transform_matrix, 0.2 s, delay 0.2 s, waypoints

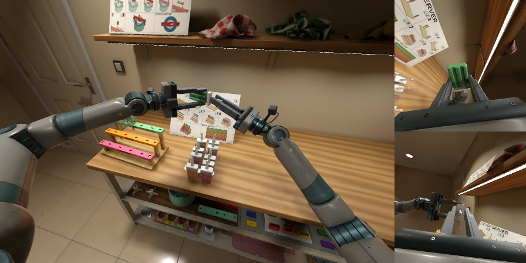R 693 88 1230, 33 90 30, 94 -32 -9, 26. L 713 147 1227, 62 -78 -8, 10 -3 99, 46. Base. Head 14 37. Camera 141 23 1491, 77 20 -60, 25 -97 0
right matrix: -0.016 0.944 0.328 0.693 -0.312 -0.317 0.896 0.088 0.950 -0.088 0.300 1.230; gripper: 0.026
left matrix: 0.776 0.099 0.623 0.713 0.628 -0.029 -0.778 0.147 -0.059 0.995 -0.084 1.227; gripper: 0.046
base: 0.000 0.000 0.000
head: 0.250 0.645

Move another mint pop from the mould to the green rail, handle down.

right matrix: -0.020 0.945 0.327 0.691 -0.312 -0.317 0.896 0.081 0.950 -0.085 0.301 1.230
left matrix: 0.775 0.095 0.625 0.716 0.630 -0.030 -0.776 0.155 -0.055 0.995 -0.083 1.228; gripper: 0.042
base: 0.000 0.000 -0.001
head: 0.250 0.647
